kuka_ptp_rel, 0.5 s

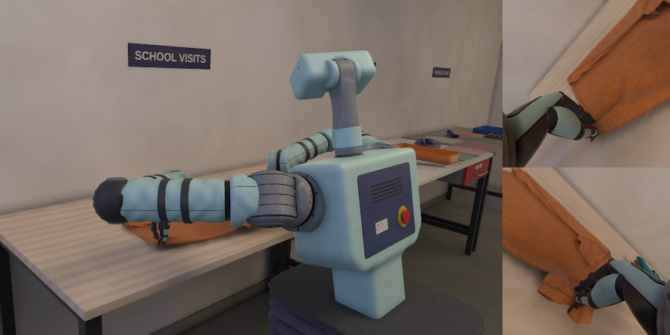R joints 97 62 -84 129 90 -104 140, 473 -140 868, -8 2 -100, 96 -26 -8, 0, tips 13 33 105, 21 43 106, 4 43 106. L joints 79 65 -71 113 77 -83 96, 551 184 832, -9 0 -100, -100 0 9, 0, tips 13 -32 106, 18 -43 106, 4 -45 106. Torso joints 164. Base. Camera -427 837 1336, 68 -70 -24, -71 -71 5

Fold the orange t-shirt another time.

R: PTP_REL {A1 0.97, A2 1.42, A3 4.20, A4 -6.91, A5 4.55, A6 4.84, A7 -15.31}
R: SET_thumb({thumb_x -0.1, thumb_y 1.5, thumb_z -0.3})
R: SET_middle({middle_x 0.0, middle_y -1.5, middle_z -0.3})
L: PTP_REL {A1 2.22, A2 -0.87, A3 0.37, A4 -3.44, A5 5.45, A6 -1.02, A7 -3.13}
